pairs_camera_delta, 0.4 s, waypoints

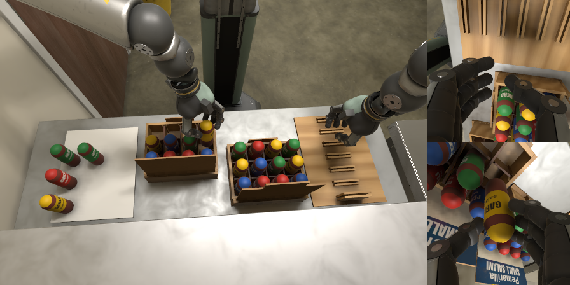R -23 -43 657, 23 51 83, 66 -70 25, 36, tips 0 -27 145, 23 20 146, 0 27 147, -23 21 146. L 341 -36 670, -2 24 97, 5 97 -24, 15, tips 0 17 145, 23 -15 146, 0 -15 146, -23 -15 146. Base. Camera 769, 1 -39 -92

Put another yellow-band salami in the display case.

R: position x=-1 y=+4 z=+11 rotation rx=-0.1 ry=+0.1 rz=-0.1 grip=-15 thumb thumb_x=+0 thumb_y=+6 thumb_z=-2 index index_x=+0 index_y=-1 index_z=+0 middle middle_x=+0 middle_y=-7 middle_z=-2 ring ring_x=+0 ring_y=-1 ring_z=+0 | L: position x=+0 y=+0 z=+0 grip=+1 thumb thumb_x=+0 thumb_y=+0 thumb_z=+0 index index_x=+0 index_y=+0 index_z=+0 middle middle_x=+0 middle_y=+0 middle_z=+0 ring ring_x=+0 ring_y=+0 ring_z=+0 | base forward=+0 left=+0 turn_left=+0.0
